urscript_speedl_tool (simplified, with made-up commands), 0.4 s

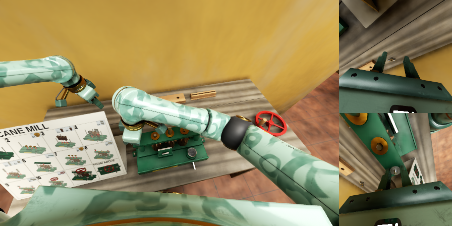R -121 457 202, -14 99 0, -6 -1 -100, 25. L -333 471 378, 8 99 13, -84 0 54, 46. Base. Camera 622, 0 82 57, 100 0 0

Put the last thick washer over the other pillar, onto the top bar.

right: speedl(in_tool([0.003, -0.002, -0.079, 0.01, 0.00, -0.01]), a=5)
right: rq_move(162)
left: speedl(in_tool([0.000, 0.000, 0.000, 0.00, 0.00, 0.00]), a=5)
left: rq_move(149)
set_base([0.000, 0.000, 0.000])
